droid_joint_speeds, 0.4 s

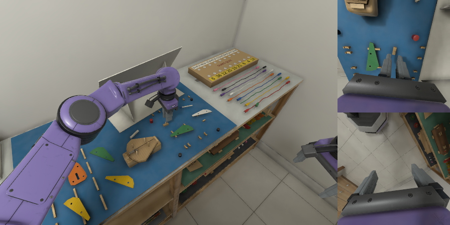R joints 147 103 44 128 39 132 -122, 360 -401 146, 0 0 -100, 97 22 -1, 94. L joints 98 -2 55 41 -31 -89 4, 638 43 66, 0 0 -100, 84 53 0, 17. Torso joints 726. Base. Camera 130 5 623, 69 4 -72, 6 -100 0

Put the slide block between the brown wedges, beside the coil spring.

[0.00, 0.01, 0.01, 0.00, -0.01, 0.01, -0.01, 0.00, -0.16, 0.01, 0.05, -0.04, -0.17, 0.10, -0.03, 0.82, -0.002, 0.000, 0.000, 0.000]
